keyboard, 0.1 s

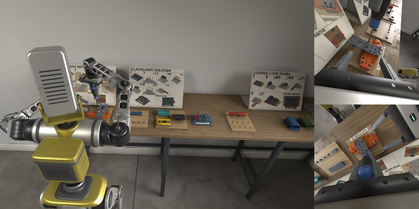R -388 727 1083, 0 100 0, -95 0 31, 29. L -461 829 1063, 79 57 21, 25 0 -97, 80. Base. Camera 916, 2 60 80, 100 -4 0

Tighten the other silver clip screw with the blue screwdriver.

R> f2 q3 x9
